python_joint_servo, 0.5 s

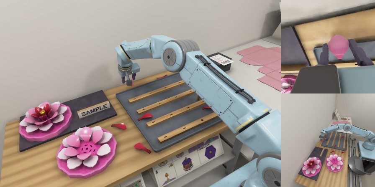R joints -3 66 15 46 -34 60 -1, 814 106 67, 31 3 -95, 3 -100 -2, 49. Torso joints 530. Base. Camera -27 386 615, 74 -32 -59, -45 -89 -8
arm.servo_j([-0.054, 1.156, 0.259, 0.806, -0.601, 1.039, -0.021])
arm.gripper.move(0.049)
torso.move(0.530)
base.move(0.000, 0.000, 0.000)

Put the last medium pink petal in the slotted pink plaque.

arm.servo_j([0.030, 0.962, 0.279, 1.170, -0.544, 0.735, 0.118])
arm.gripper.move(0.039)
